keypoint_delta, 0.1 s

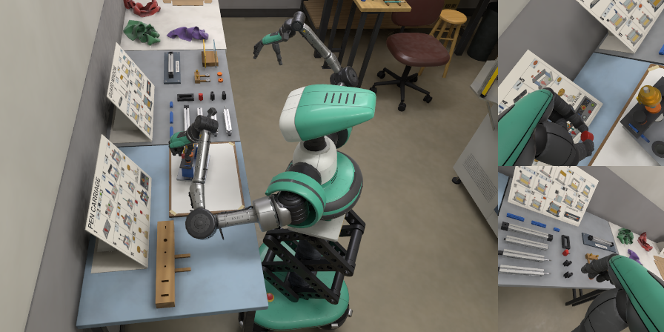R 143 958 1530, 0 100 -1, -93 0 38, 96, tips 15 -12 123, 21 106 124, 4 106 125, -13 107 122, -28 104 102. L -181 1083 1050, 0 100 0, 95 0 -32, 4, tips 16 -33 124, 16 -58 126, 6 -45 63, -10 -42 56, -22 -42 51. Base. Camera 1286, 5 73 68, 100 -6 0

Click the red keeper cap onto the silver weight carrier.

R500500500 L502501537496500505505500502t502485495i502515494m500500500r500500501l500500500 B500500500
